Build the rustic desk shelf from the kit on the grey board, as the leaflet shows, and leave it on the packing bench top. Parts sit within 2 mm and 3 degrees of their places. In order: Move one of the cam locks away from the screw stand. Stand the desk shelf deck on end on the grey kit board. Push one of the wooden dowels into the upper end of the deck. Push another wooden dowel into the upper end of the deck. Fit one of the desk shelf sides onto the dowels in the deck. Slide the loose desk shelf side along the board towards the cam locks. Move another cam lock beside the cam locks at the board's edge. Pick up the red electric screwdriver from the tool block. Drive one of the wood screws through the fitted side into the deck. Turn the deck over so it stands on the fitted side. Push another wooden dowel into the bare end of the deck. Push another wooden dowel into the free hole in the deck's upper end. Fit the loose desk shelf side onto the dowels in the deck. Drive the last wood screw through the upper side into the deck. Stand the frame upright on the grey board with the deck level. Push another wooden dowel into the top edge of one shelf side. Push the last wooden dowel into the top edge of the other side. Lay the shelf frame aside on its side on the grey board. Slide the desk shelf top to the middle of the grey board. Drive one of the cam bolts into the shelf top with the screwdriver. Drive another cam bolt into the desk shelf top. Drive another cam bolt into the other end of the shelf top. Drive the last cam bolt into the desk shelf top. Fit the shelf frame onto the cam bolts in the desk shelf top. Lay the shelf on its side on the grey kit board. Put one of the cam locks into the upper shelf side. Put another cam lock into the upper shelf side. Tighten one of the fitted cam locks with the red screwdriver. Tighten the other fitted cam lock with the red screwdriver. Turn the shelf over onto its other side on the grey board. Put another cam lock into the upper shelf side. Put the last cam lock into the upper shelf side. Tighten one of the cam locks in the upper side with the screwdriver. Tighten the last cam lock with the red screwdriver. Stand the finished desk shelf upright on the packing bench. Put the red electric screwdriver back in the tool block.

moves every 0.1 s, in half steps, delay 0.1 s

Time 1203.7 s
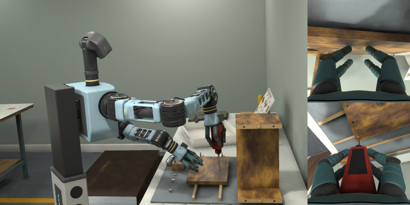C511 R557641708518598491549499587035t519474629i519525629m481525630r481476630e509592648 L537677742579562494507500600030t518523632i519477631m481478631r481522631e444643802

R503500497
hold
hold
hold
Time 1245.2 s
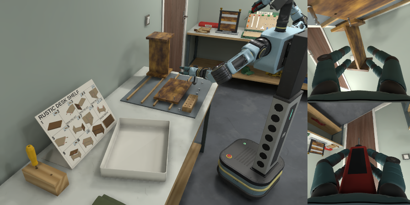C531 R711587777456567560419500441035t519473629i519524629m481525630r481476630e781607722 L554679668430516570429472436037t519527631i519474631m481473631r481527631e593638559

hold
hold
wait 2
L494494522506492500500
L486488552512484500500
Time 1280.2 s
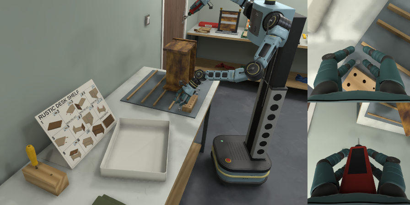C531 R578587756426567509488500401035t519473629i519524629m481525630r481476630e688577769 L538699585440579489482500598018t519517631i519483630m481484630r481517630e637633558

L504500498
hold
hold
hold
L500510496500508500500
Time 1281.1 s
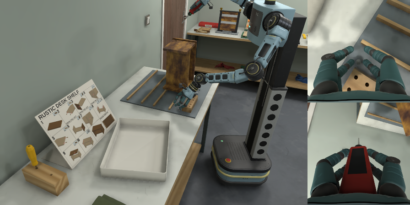C531 R578587756426567509488500401035t519473629i519524629m481525630r481476630e688577769 L538704585439579493488500599022t519519631i519481631m481482631r481519631e636632558

L502520498
L502514498
L502508498
hold
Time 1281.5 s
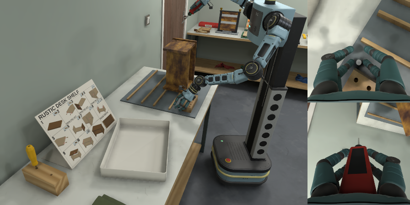C531 R578587756426567509488500401035t519473629i519524629m481525630r481476630e688577769 L538707585438578493489500599022t519519631i519481631m481482631r481519631e636632559

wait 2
Lt500495500i500504500m500505500r500496500
hold
Lt500495500i500504500m500505500r500496500
Lt500495500i500504500m500505500r500496500
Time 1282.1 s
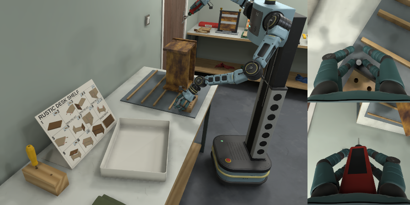C531 R578587756426567509488500401035t519473629i519524629m481525630r481476630e688577769 L538707585438578493489500599014t519515631i519484631m481485631r481516631e636632559

Lt500495500i500504500m500505500r500496500
Lt500495500i500504500m500500499r500501500
Lt500495500i500504500m500500499r500501500
Lt500495500i500504500
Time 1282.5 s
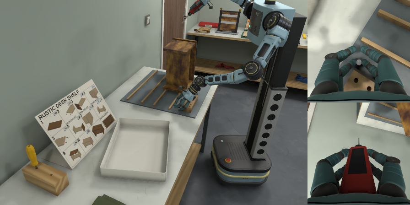C531 R578587756426567509488500401035t519473629i519524629m481525630r481476630e688577769 L538707585438578493489500599004t519509631i519488631m481486631r481515631e636632559

Li500504500
Li500504500
Li500504500
Lt500498499i500502499m500502499r500497499
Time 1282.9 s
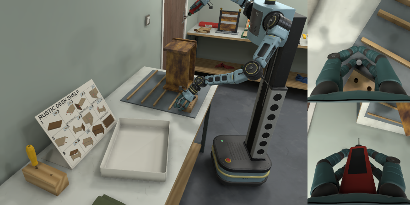C531 R578587756426567509488500401035t519473629i519524629m481525630r481476630e688577769 L538707585438578493489500599000t519506631i519492631m481486631r481516631e636632559

Lt500496498i500504498m500505498r500494498
hold
hold
L502488498i500504498
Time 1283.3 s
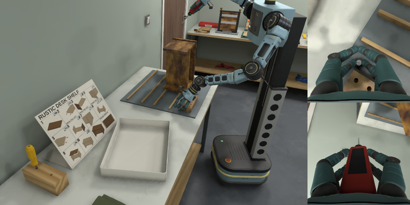C531 R578587756426567509488500401035t519473629i519524629m481525630r481476630e688577769 L538707585438578493489500599000t519505631i519492631m481487630r481514631e636632559

L502474498
L502450498
L506432496
L528414486
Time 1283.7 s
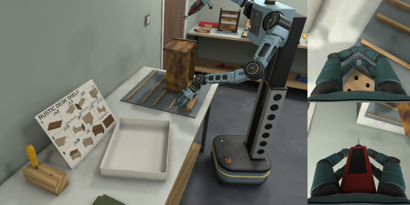C531 R578587756426567509488500401035t519473629i519524629m481525630r481476630e688577769 L538700584438578493489500599000t519505631i519492631m481487630r481514631e637631556

L554406480e539474424
L570398483500510500500
L572392497502520500500
L558390522502532498500
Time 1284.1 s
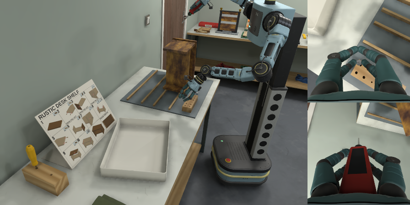C531 R578587756426567509488500401035t519473629i519524629m481525630r481476630e688577769 L547683582438578496493500600000t519505631i519492631m481487630r481514631e644626542

L544388540502540498500
L532390554502546500500t500498499
L528390558504548500500e490448460
L526390558504550500500
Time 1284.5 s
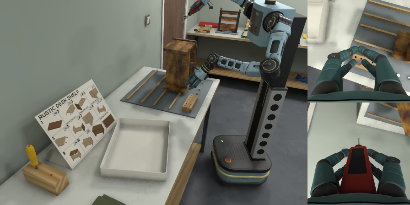C531 R578587756426567509488500401035t519473629i519524629m481525630r481476630e688577769 L554665591439578512518499598000t519505631i519492631m481487630r481514631e646618534

L526388556504550500500
L528388558504550500500
L528386558504550500500i500503499
L526386560504548500500
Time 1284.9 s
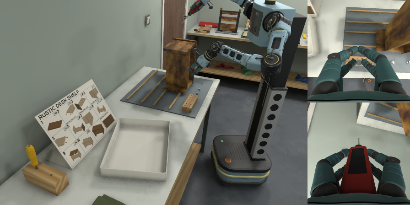C531 R578587756426567509488500401035t519473629i519524629m481525630r481476630e688577769 L559646601445578530545498589000t519505631i519492631m481487630r481514631e642611530

L526388558504548500500
L526388560504550500500
Rt499531487i501455470m501456474r501544472 L524388560504550500500i500503498
L519392570504548500500
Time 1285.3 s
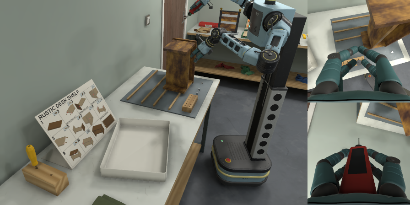C531 R578587756426567509488500401035t519473629i519524629m481525630r481476630e688577769 L563627611455578545568497574000t519505631i519492631m481487630r481514631e636607531

L509402584504542500500
L489426602502532500500
L471452614502522500500e407494593
L457478622
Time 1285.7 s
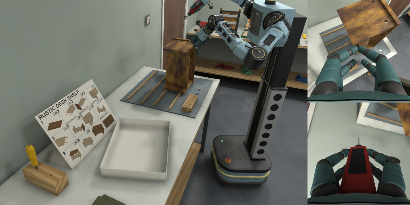C531 R578587756426567509488500401035t519473629i519524629m481525630r481476630e688577769 L562614627466577554581496558000t519505631i519492630m481487630r481514631e621606543

L449492624
L447498624
L447500624
L447502624
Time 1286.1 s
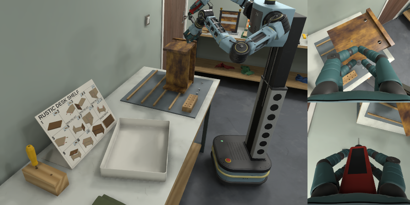C531 R578587756426567509488500401035t519473629i519524629m481525630r481476630e688577769 L553613649468577555583495556000t519505631i519492630m481487630r481514631e609604562

L445502622
L447502616
L453500606
L463502586
